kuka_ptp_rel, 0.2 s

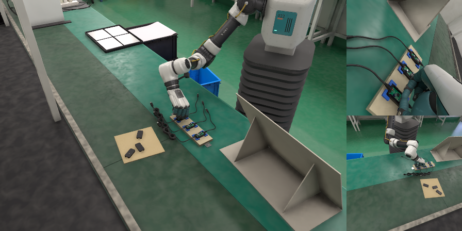R joints 21 31 96 60 -82 -62, 518 -319 19, 21 -6 -98, 42 91 3, 0, tips 17 38 106, 20 49 107, 7 45 65, -10 42 58, -22 42 52. Torso joints 281. Base. Camera 1420 103 810, -71 -35 -61, -44 90 -1

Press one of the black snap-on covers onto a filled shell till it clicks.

PTP_REL {A1 -0.05, A2 0.11, A3 0.13, A4 0.09, A5 -0.01, A6 0.09}
SET_thumb({thumb_x -0.4, thumb_y -2.8, thumb_z 1.5})
SET_index({index_x -0.2, index_y 3.6, index_z 0.9})
SET_middle({middle_x 0.0, middle_y -0.1, middle_z 1.5})
SET_ring({ring_x 0.1, ring_y 0.3, ring_z 1.2})
